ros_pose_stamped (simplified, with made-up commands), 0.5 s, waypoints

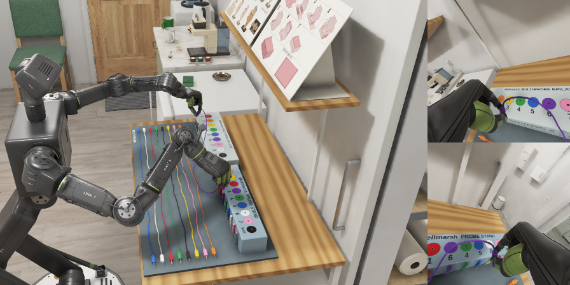R 639 -264 182, 21 1 -98, 79 -59 16, 1, tips 15 35 124, 16 57 125, 6 45 62, -10 43 56, -22 42 51. L 637 258 180, 20 -1 -98, -79 -59 -16, 0, tips 16 -36 124, 16 -57 126, 6 -45 63, -10 -43 56, -22 -42 51. Base. Camera 342 -1471 1148, 18 82 -54, 98 -20 2
right_pose: {position: {x: 0.6394, y: -0.2643, z: 0.1820}, orientation: {x: 0.886, y: 0.452, z: 0.094, w: 0.045}}
right_gripper: {position: 0.0011}
right_thumb: {thumb_x: 0.0153, thumb_y: 0.0349, thumb_z: 0.1240}
right_index: {index_x: 0.0162, index_y: 0.0568, index_z: 0.1254}
right_middle: {middle_x: 0.0064, middle_y: 0.0452, middle_z: 0.0624}
right_ring: {ring_x: -0.0101, ring_y: 0.0431, ring_z: 0.0559}
right_little: {little_x: -0.0220, little_y: 0.0421, little_z: 0.0509}
left_pose: {position: {x: 0.6373, y: 0.2576, z: 0.1803}, orientation: {x: -0.886, y: 0.452, z: -0.091, w: 0.042}}
left_gripper: {position: 0.0001}
left_thumb: {thumb_x: 0.0159, thumb_y: -0.0360, thumb_z: 0.1244}
left_index: {index_x: 0.0158, index_y: -0.0575, index_z: 0.1261}
left_middle: {middle_x: 0.0062, middle_y: -0.0448, middle_z: 0.0627}
left_ring: {ring_x: -0.0104, ring_y: -0.0429, ring_z: 0.0556}
left_little: {little_x: -0.0220, little_y: -0.0417, little_z: 0.0509}
base: {forward: 0.0000, left: 0.0000, turn_left: 0.000}

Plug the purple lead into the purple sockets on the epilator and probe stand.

right_pose: {position: {x: 0.6903, y: -0.2176, z: 0.1626}, orientation: {x: 0.905, y: 0.361, z: 0.221, w: -0.051}}
right_gripper: {position: 0.0000}
right_thumb: {thumb_x: 0.0162, thumb_y: 0.0468, thumb_z: 0.1209}
right_index: {index_x: 0.0181, index_y: 0.0448, index_z: 0.1212}
right_middle: {middle_x: 0.0064, middle_y: 0.0447, middle_z: 0.0626}
right_ring: {ring_x: -0.0104, ring_y: 0.0428, ring_z: 0.0556}
right_little: {little_x: -0.0212, little_y: 0.0410, little_z: 0.0521}
left_pose: {position: {x: 0.6879, y: 0.2082, z: 0.1612}, orientation: {x: -0.904, y: 0.364, z: -0.218, w: -0.051}}
left_gripper: {position: 0.0000}
left_thumb: {thumb_x: 0.0181, thumb_y: -0.0506, thumb_z: 0.1193}
left_index: {index_x: 0.0184, index_y: -0.0419, index_z: 0.1203}
left_middle: {middle_x: 0.0061, middle_y: -0.0449, middle_z: 0.0627}
left_ring: {ring_x: -0.0106, ring_y: -0.0426, ring_z: 0.0558}
left_little: {little_x: -0.0215, little_y: -0.0412, little_z: 0.0507}
base: {forward: 0.0003, left: 0.0007, turn_left: 0.000}
